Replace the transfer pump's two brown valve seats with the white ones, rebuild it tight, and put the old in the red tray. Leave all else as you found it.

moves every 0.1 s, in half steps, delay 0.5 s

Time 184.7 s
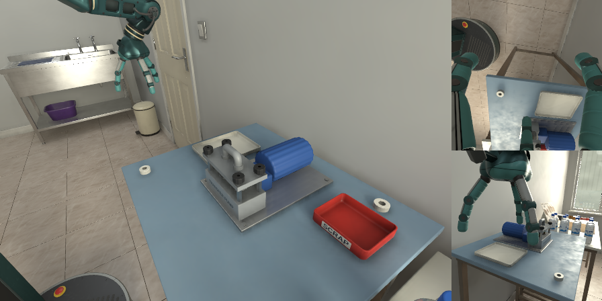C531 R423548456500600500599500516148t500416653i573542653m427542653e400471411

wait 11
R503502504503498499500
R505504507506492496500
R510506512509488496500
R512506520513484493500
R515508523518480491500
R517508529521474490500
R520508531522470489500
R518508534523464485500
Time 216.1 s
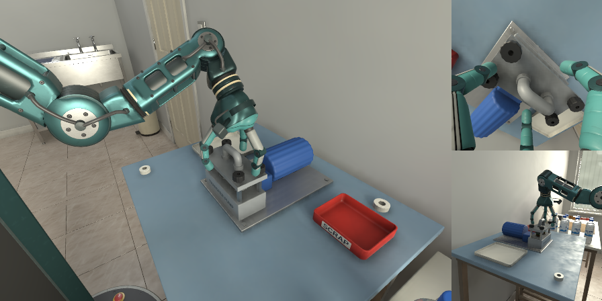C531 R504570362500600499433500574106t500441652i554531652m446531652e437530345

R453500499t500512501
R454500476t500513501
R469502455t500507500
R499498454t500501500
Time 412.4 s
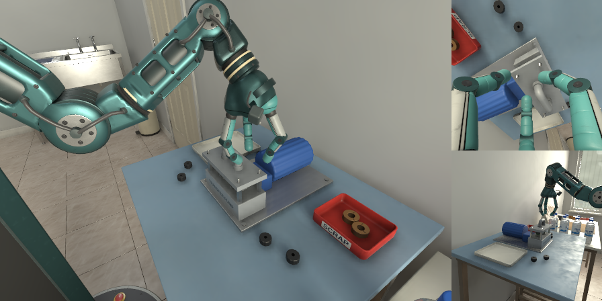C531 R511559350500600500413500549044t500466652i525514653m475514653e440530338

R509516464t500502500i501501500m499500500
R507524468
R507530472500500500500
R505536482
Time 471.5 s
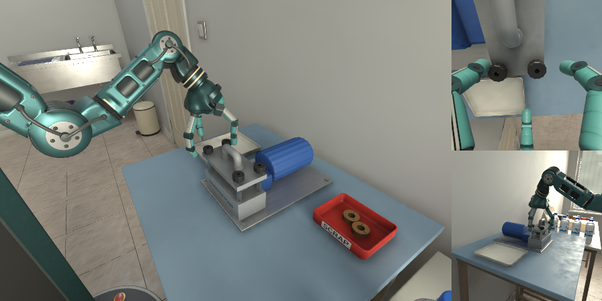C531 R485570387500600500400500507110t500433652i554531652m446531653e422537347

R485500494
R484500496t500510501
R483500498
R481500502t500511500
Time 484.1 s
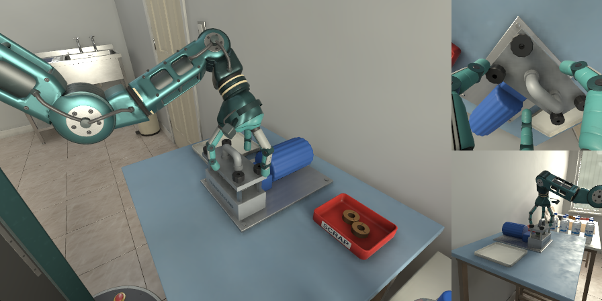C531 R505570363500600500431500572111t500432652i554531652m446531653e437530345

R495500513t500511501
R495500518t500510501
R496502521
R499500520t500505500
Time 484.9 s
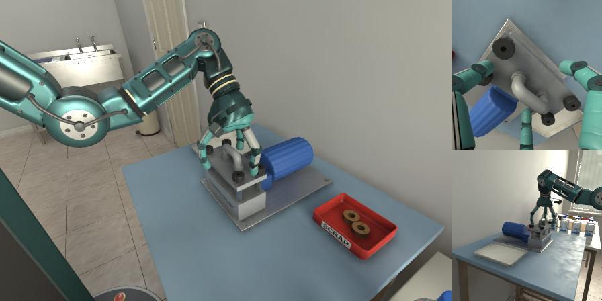C531 R501570364500600500432500573106t500440653i554531652m446531653e435531345

R503500508
R507500508t500495499
R510500507t500495499
R510500507
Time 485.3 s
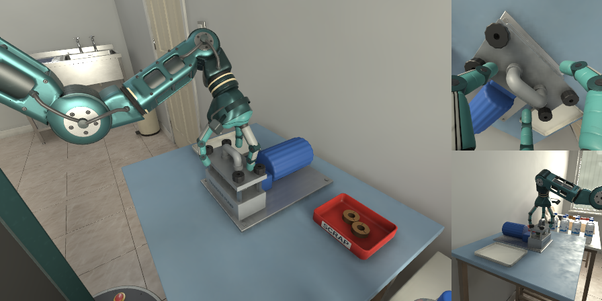C531 R501570368500600500431500573103t500444653i554531652m446531653e435530347

R512500504
R513500500t500495500
R514500498
R515500497
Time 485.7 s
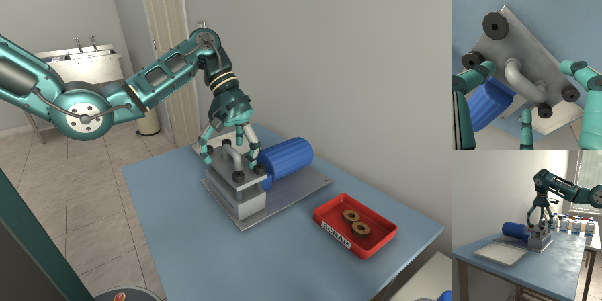C531 R502570370500600500431500572106t500440653i554531652m446531653e436529348

R514500494t500493499
R512500490
R510500489t500493499
R509500487
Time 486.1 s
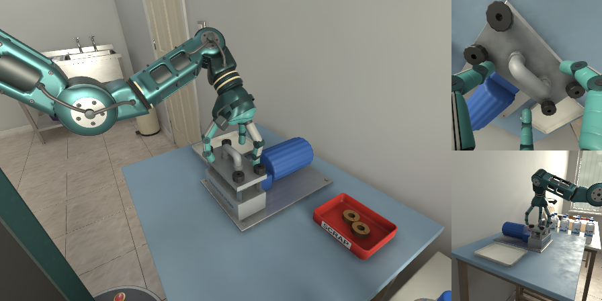C531 R504570371500600500431500572106t500440652i554531652m446531653e438527349

R507500486
R506500483
R505500482
R502500483
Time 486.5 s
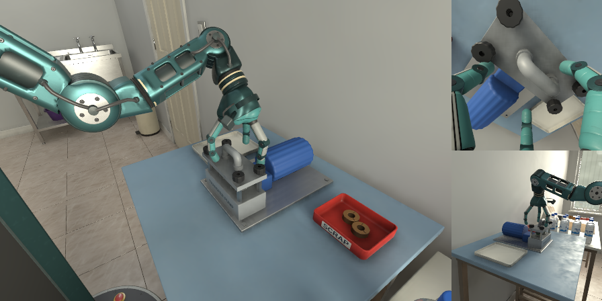C531 R506570371500600500431500572107t500438652i554531652m446531653e439526349

R499500484t500498500
R497500485t500501501
R496500487t500502501
R496500491t500504501
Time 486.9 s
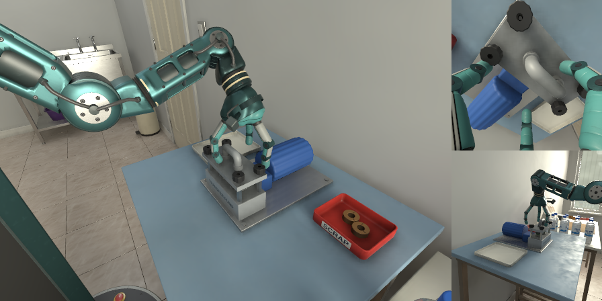C531 R508570369500600500430500572109t500436652i554531652m446531653e440526349

R497500496t500505500
Rt500505500
Rt500506500
hold
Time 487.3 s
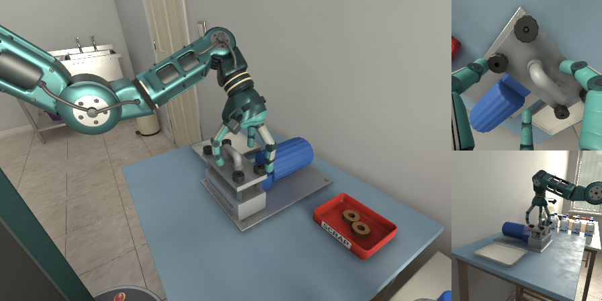C531 R509570366500600500431500572111t500432652i554531652m446531653e440526347

R500500500t500506500
R507500499t500506500
R510498498t500506500
R510496498
R507486499
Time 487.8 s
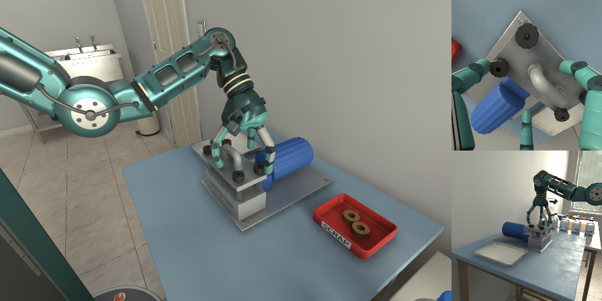C531 R509570365500600500431500572110t500435652i554531652m446531653e440527347

R503472499t500500501
R492456494500492500500t500498500
R477446488500482500500t500497500
R463454484500476500500
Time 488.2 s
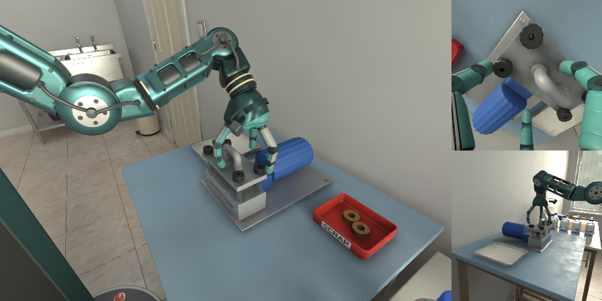C531 R510570365500600500431500572106t500440652i554531652m446531653e442526347

R454474481500470500500
R450490479500466500500
R450500479499466502500
R453504478499466502500
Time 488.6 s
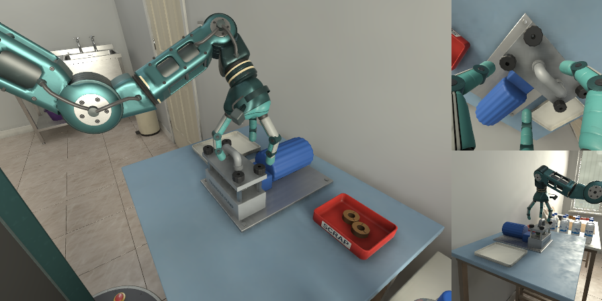C531 R509563364500600500428500569106t500440653i554531652m446531653e442525347

R453506478500466500500
R452506480500466500500
R450508479499466502500
R454520481499468502500
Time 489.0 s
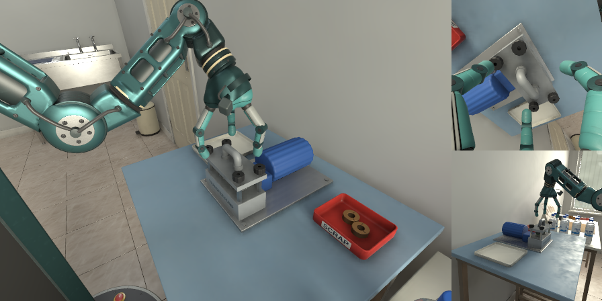C531 R499558360500600500414500551107t500438652i554531652m446531653e435532343

R458540481502470501500
R471548487502478501500
R486544493
R500532500500498500500
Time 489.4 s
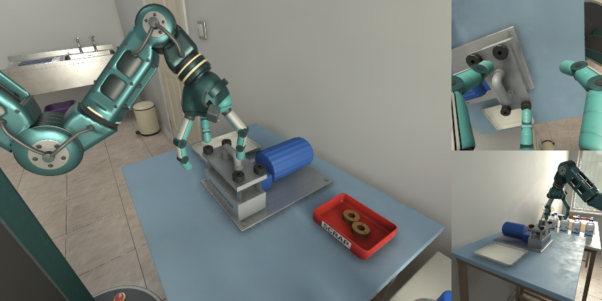C531 R489559355500600500404500526107t500438652i554531652m446531653e425539336

R512514508
R513502509
hold
hold
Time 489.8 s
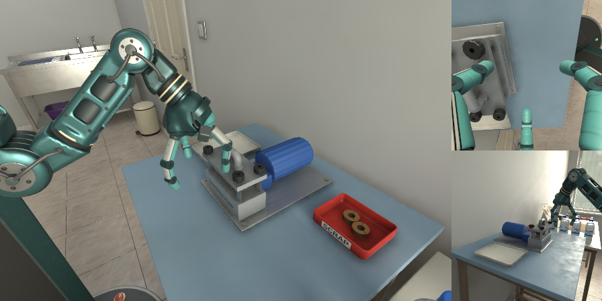C531 R481567352500600500400500508107t500438652i554531652m446531653e414544330

hold
hold
hold
R520502506
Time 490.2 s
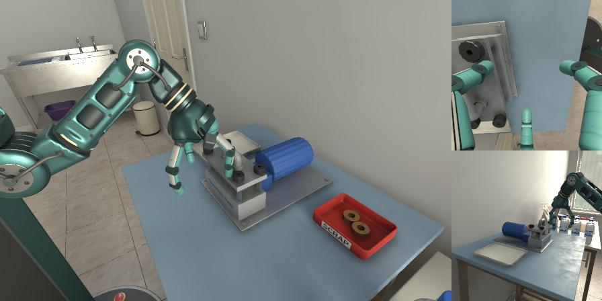C531 R483570353500600500400500507107t500438652i554531652m446531653e413544329

R538502508
R542500497
R537500481t500497500
R523500464t500496500
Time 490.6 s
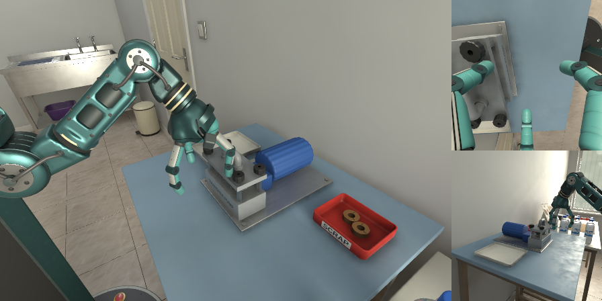C531 R483570353500600500400500507107t500438652i554531652m446531653e413544330

R503500454t500496500
R482500457t500499500
R463500472t500503500
R457500496t500506501
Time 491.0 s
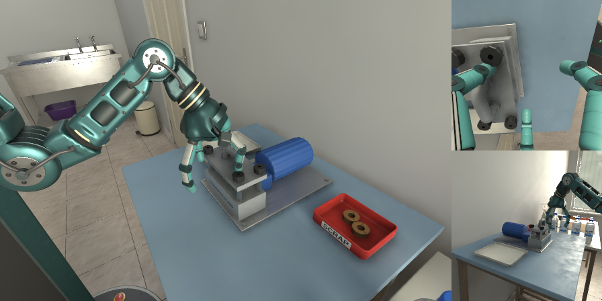C531 R489570354500600501400500507105t500441653i554531652m446531653e418543331

R460500518t500509501
R474500538t500510501
R492500550t500509501
R517502549t500504500
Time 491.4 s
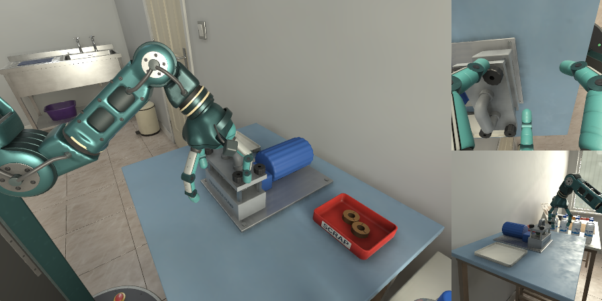C531 R490570346500600501400500507112t500431652i554531652m446531653e417543329

R535502529t500501500
R538500499t500497500
R532500476t500496500
R516498463
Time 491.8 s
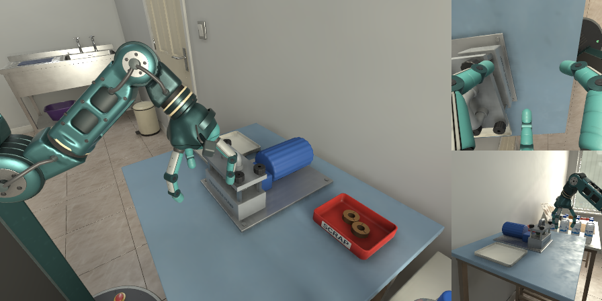C531 R483570349500600500400500510106t500440653i554531652m446531653e413544328

R499500454t500496500
R480500460t500501500
R464500475t500504500
R457500496t500507500
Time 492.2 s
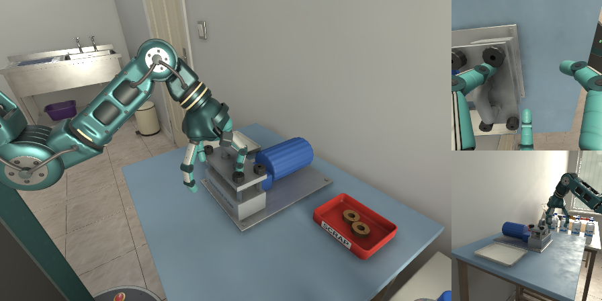C531 R490570354500600500400500507105t500441653i554531652m446531653e418542331

R460500518t500510500
R472500537t500511501
R492500550t500508500
R517502545
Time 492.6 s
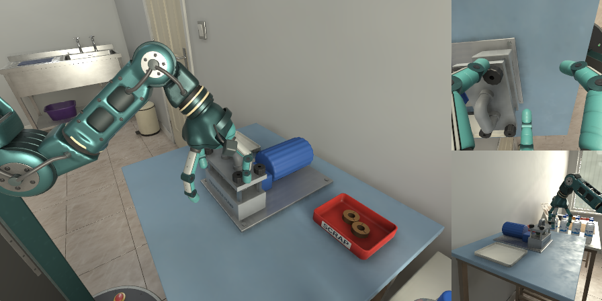C531 R490570346500600500400500507112t500431652i554531652m446531653e417543329

R532502525t500499500
R537500499t500496500
R532498476
R518498464t500496500
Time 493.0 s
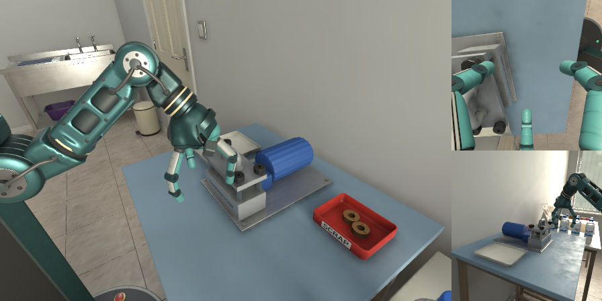C531 R483570349500600501400500509106t500441652i554531652m446531653e413544328

R499500457t500497500
R480500460
R464500473
R457500496t500506501
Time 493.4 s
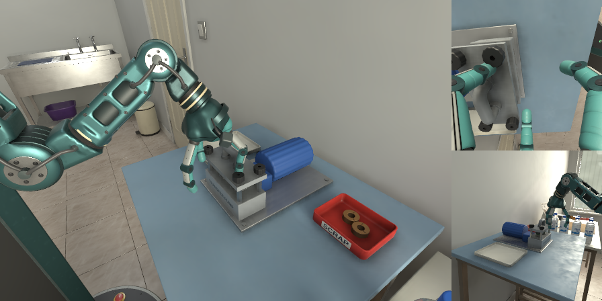C531 R490570354499600500400499507105t500441652i554531652m446531653e418543331

R458502517t500509501
R472502537t500511501
R490500551t500511501
R516502553
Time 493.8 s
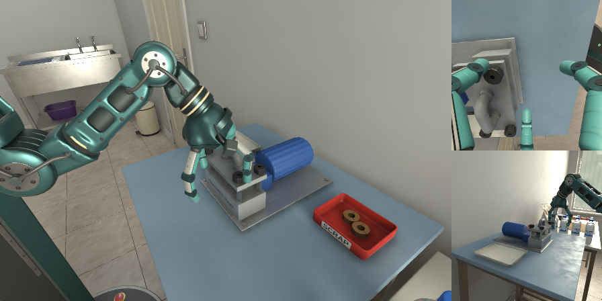C531 R490570346500600500400500507112t500431652i554531652m446531653e417543329

R534504531t500501500
R538502499t500497500
R531498475t500496500
R516496463t500496500
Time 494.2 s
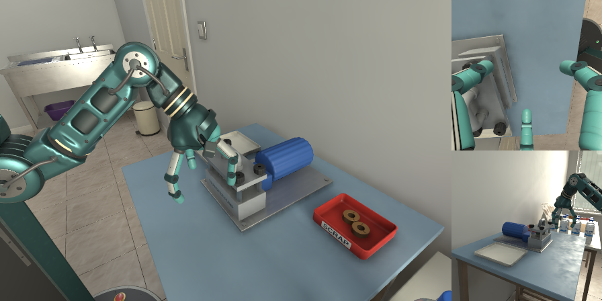C531 R483570348500600500400500510106t500440652i554531652m446531653e413544328

R500498455t500496500
R480500460t500501500
R464502475
R456500498t500506500
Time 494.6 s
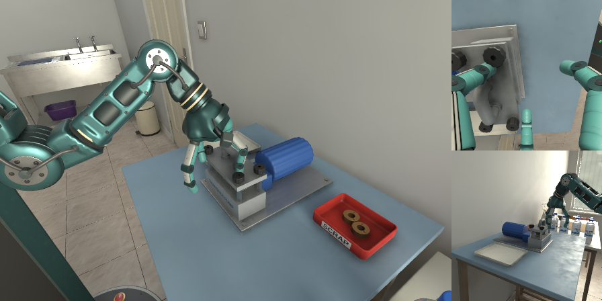C531 R490571354499600500400499507105t500442653i554531652m446531653e418543331

R457500518t500509500
R468500540t500511501
R483500554t500510500
R495502545t500505500
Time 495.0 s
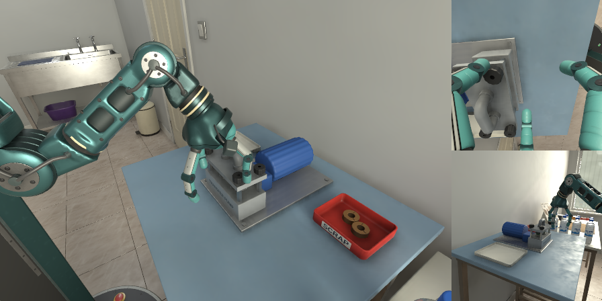C531 R490570346500600500400500507112t500431652i554531652m446531653e418543329

R501502516t500499500
Rt500496500
R499498493
hold
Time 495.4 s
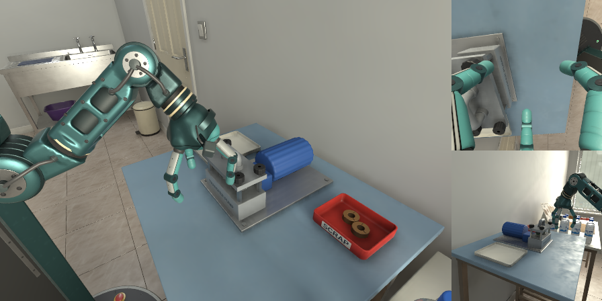C531 R483570349500600501400500509106t500439652i554531652m446531653e412544328

R498500499
R509502505
R527500509
R538500504
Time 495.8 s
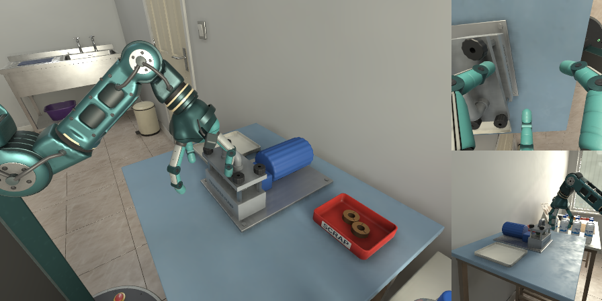C531 R483570353500600500400500507106t500439652i554531652m446531653e413544330

R538500492
R530500477
R518500464t500496500
R499500457
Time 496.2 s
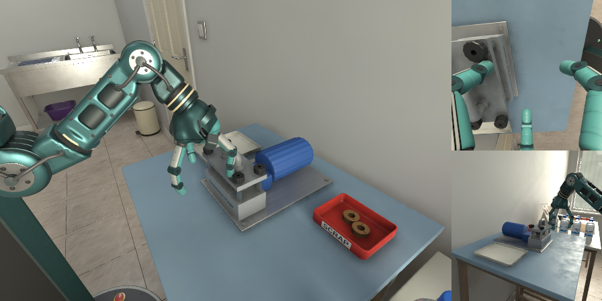C531 R484570353500600500400500507107t500438652i554531652m446531653e413544330

R482500461t500500501
R466500474t500503501
R458500494t500506501
R462502512t500509501
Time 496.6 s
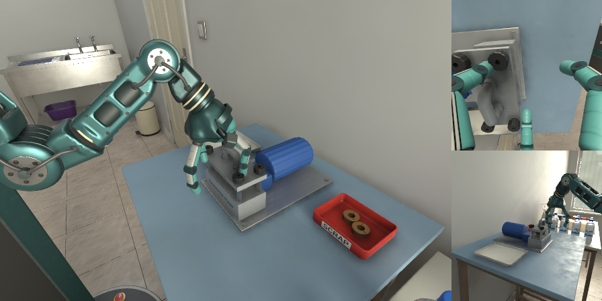C531 R491570352500600501400500506108t500438652i554531652m446531653e419542331

R473502531t500511501
R484500537t500511501
R492500534t500512501
R495500531t500513501
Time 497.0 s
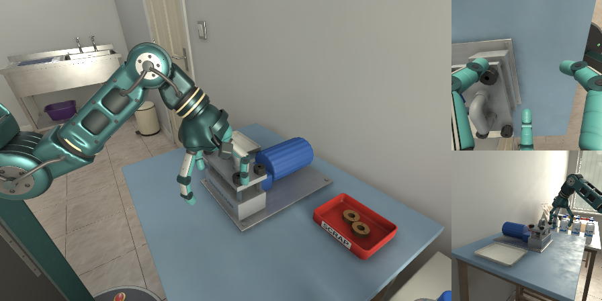C531 R488570345500600500400500507113t500430652i554531652m446531653e416543328

Rt500514500
Rt500515500
Rt500516500
Rt500517500
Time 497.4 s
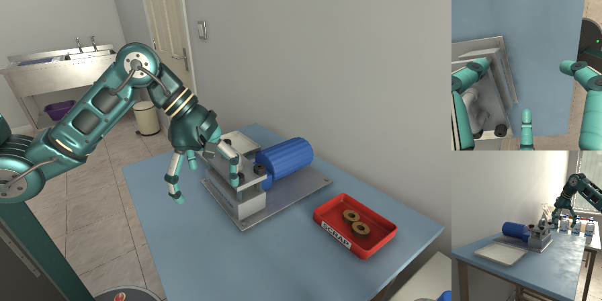C531 R484570346500600499401500512112t500431652i554531652m446531653e413544328

R494500521t500517500
R495500506t500518500
R496496495
R498482486t500496500
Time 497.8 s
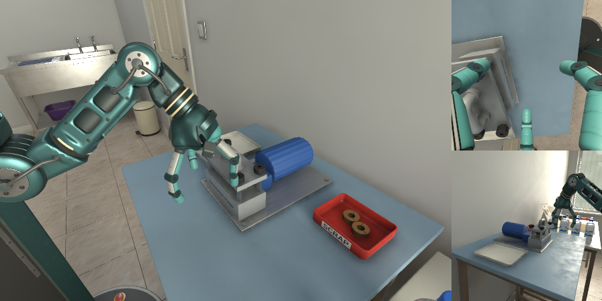C531 R484570346500600499401501514111t500433652i554531652m446531653e413544328

R499470488t500489500
R503464490t500488500
R503470495
R499486502
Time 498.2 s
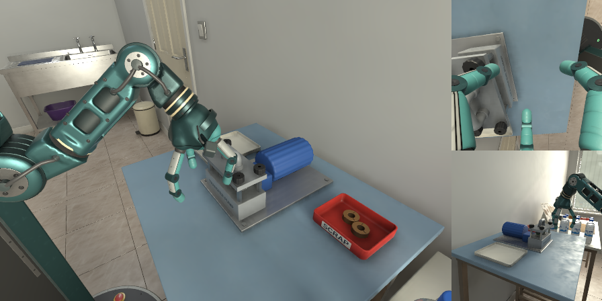C531 R484570347500600500400500510100t500449652i554531652m446531653e412544328

hold
hold
R500498500
hold
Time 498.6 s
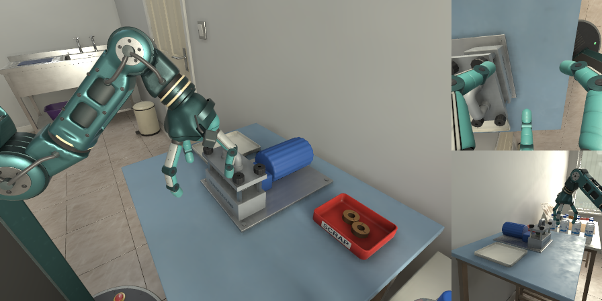C531 R484564345500600500400500507106t500439652i554531652m446531653e415544328

R500496500t500507500i496498500m503498500
R501488503t500513500i491495500m508495500
R501480503t500513500i489494500m510494500
R504478500i489494500m510494500
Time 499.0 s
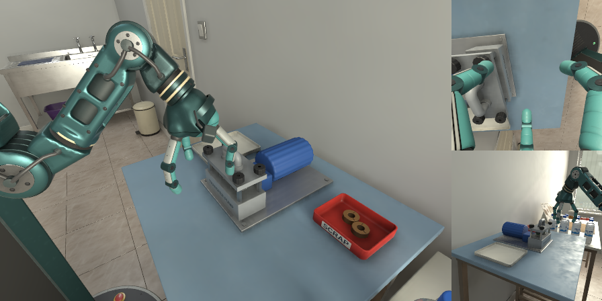C531 R483563345500600500400500507107t500438652i554531652m446531653e416544328

R511480501498498499500i490494500m510494500
R517486502t500504500i490494500m510494500
R521494502500498500500t500509500i490494500m511494500
R523500503502496501500t500512500i490494500m511494500
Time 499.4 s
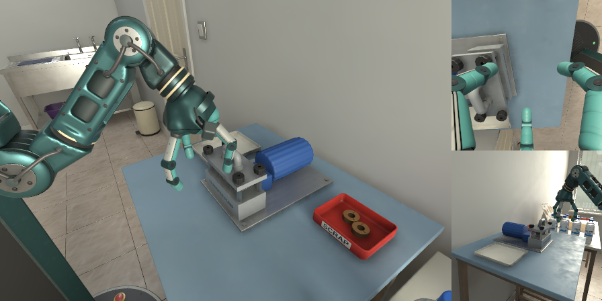C531 R484561346500600500400500507094t500447652i549528652m451528653e416543329

R523504503500496500500t500512500i490494500m511494500
R521506502t500512500i491495500m509495500
R521506502500498500500t500510500i496497500m505497500
R523506503500496500500t500505500i497498500m503498500
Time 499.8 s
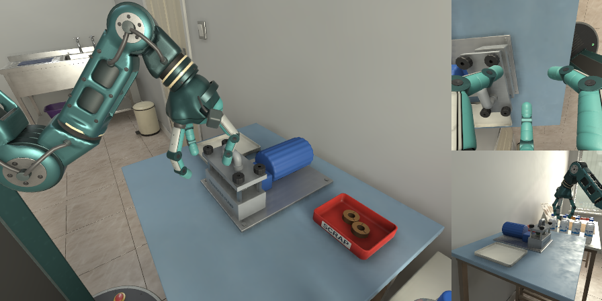C531 R486557346500600500400500506071t500453652i537521652m463522653e420542330

R523506503500496500500i497498499m504498499
R523506503t500508497i487492495m513492495
R521508502500496500500t500502500i497499499m503498499
R521508502t500500501i502501501m498501501
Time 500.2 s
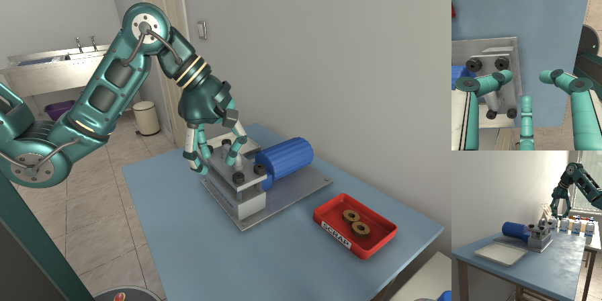C531 R492558347500600500400500504042t500470652i525514653m475514653e424540331

R521508502501498498500
R521510504501498498500
R517514502500496500500m498501500
R515518501
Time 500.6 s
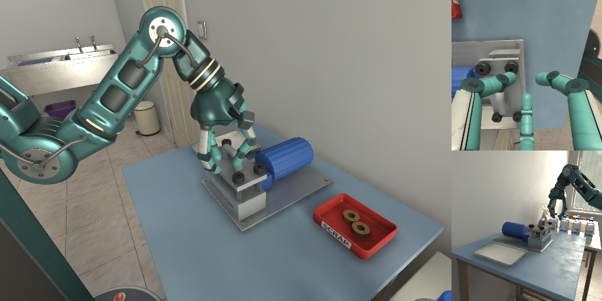C531 R497560347499600500400499502027t500475651i518510650m482510651e427539331

R511520501
R506522501
R503524499
R500522500
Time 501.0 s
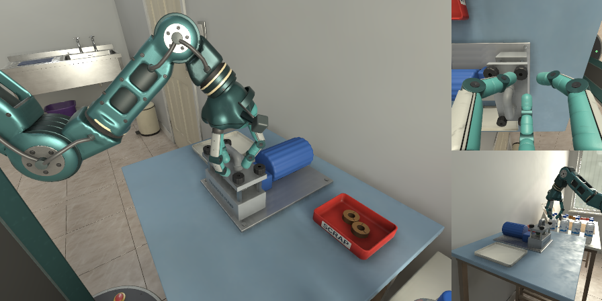C531 R501562348500600500400500499035t500473653i522513652m478513653e429538331

R500518500
R500510500
hold
hold
